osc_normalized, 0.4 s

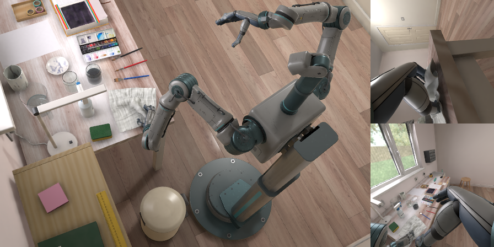R 403 31 1292, 10 70 -71, 99 -11 3, 93, tips 15 -10 122, 21 103 119, 4 105 123, -13 105 119, -28 101 98. L 506 336 761, 78 15 -60, -25 96 -8, 51, tips 11 -18 121, 19 -85 123, 4 -84 123, -13 -82 120, -28 -83 106. Camera -161 803 2404, 28 -33 -90, -61 -79 10

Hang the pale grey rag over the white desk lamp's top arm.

[0.000, 0.000, 0.000, 0.000, 0.000, 0.000, -1.00, 0.000, 0.000, 0.000, 0.000, 0.000, 0.000, 0.000, 0.000, 0.000, 0.000, 0.000, 0.000, 0.000, 0.000, 0.000, -0.009, 0.034, -0.002, -0.054, -0.012, -0.003, 0.17, -0.001, -0.020, -0.001, -0.006, 0.029, -0.003, 0.000, 0.020, 0.000, 0.000, 0.023, 0.000, 0.001, 0.027, 0.005]
